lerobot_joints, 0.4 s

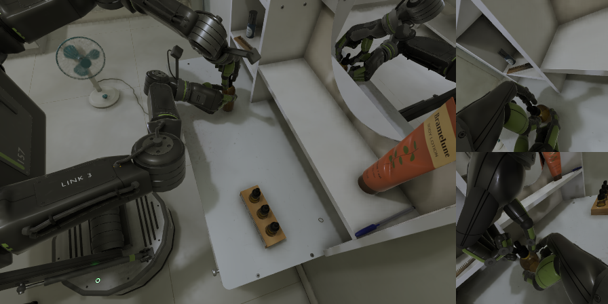R joints 79 -7 -102 76 -165 94 -2, 596 106 71, 79 39 -48, 44 -90 1, 21, tips 15 24 123, 15 75 125, 7 44 63, -10 43 56, -22 41 51. L joints 101 15 -102 76 67 -94 105, 599 104 117, -1 0 -100, -70 -71 1, 26, tips 14 -26 125, 23 -68 126, 6 -67 125, -9 -40 66, -21 -39 59. Torso joints 277. Base. Camera 377 -387 594, 22 46 -86, 93 -37 4
{"right_j1.pos": 79.0, "right_j2.pos": -6.9, "right_j3.pos": -102.3, "right_j4.pos": 76.5, "right_j5.pos": -164.6, "right_j6.pos": 94.2, "right_j7.pos": -2.3, "right_grip.pos": 22, "right_thumb_x.pos": 15.3, "right_thumb_y.pos": 23.9, "right_thumb_z.pos": 123.4, "right_index_x.pos": 15.3, "right_index_y.pos": 75.1, "right_index_z.pos": 124.6, "right_middle_x.pos": 6.7, "right_middle_y.pos": 44.5, "right_middle_z.pos": 63.0, "right_ring_x.pos": -10.1, "right_ring_y.pos": 43.2, "right_ring_z.pos": 55.6, "right_little_x.pos": -21.7, "right_little_y.pos": 41.5, "right_little_z.pos": 50.9, "left_j1.pos": 100.9, "left_j2.pos": 14.7, "left_j3.pos": -101.6, "left_j4.pos": 75.7, "left_j5.pos": 66.9, "left_j6.pos": -94.1, "left_j7.pos": 105.2, "left_grip.pos": 28, "left_thumb_x.pos": 14.5, "left_thumb_y.pos": -25.9, "left_thumb_z.pos": 124.7, "left_index_x.pos": 23.3, "left_index_y.pos": -67.6, "left_index_z.pos": 125.6, "left_middle_x.pos": 6.0, "left_middle_y.pos": -67.2, "left_middle_z.pos": 124.8, "left_ring_x.pos": -9.5, "left_ring_y.pos": -40.5, "left_ring_z.pos": 66.2, "left_little_x.pos": -20.9, "left_little_y.pos": -39.4, "left_little_z.pos": 59.3, "t1.pos": 276.8, "forward.pos": 0.0, "left.pos": 0.0, "turn_left.pos": 0.0}

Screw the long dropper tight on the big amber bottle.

{"right_j1.pos": 79.0, "right_j2.pos": -7.0, "right_j3.pos": -102.4, "right_j4.pos": 76.5, "right_j5.pos": -164.6, "right_j6.pos": 94.2, "right_j7.pos": -2.3, "right_grip.pos": 6, "right_thumb_x.pos": 20.0, "right_thumb_y.pos": 65.1, "right_thumb_z.pos": 105.4, "right_index_x.pos": 23.0, "right_index_y.pos": 25.3, "right_index_z.pos": 100.7, "right_middle_x.pos": 6.7, "right_middle_y.pos": 44.5, "right_middle_z.pos": 62.9, "right_ring_x.pos": -10.4, "right_ring_y.pos": 42.7, "right_ring_z.pos": 55.6, "right_little_x.pos": -21.2, "right_little_y.pos": 41.4, "right_little_z.pos": 51.0, "left_j1.pos": 100.9, "left_j2.pos": 14.7, "left_j3.pos": -101.6, "left_j4.pos": 75.7, "left_j5.pos": 66.9, "left_j6.pos": -94.1, "left_j7.pos": 105.2, "left_grip.pos": 15, "left_thumb_x.pos": 15.5, "left_thumb_y.pos": -31.9, "left_thumb_z.pos": 124.7, "left_index_x.pos": 23.3, "left_index_y.pos": -61.6, "left_index_z.pos": 125.6, "left_middle_x.pos": 6.0, "left_middle_y.pos": -62.2, "left_middle_z.pos": 125.5, "left_ring_x.pos": -9.5, "left_ring_y.pos": -40.6, "left_ring_z.pos": 66.2, "left_little_x.pos": -21.6, "left_little_y.pos": -39.4, "left_little_z.pos": 58.7, "t1.pos": 276.8, "forward.pos": 0.0, "left.pos": -0.1, "turn_left.pos": 0.0}
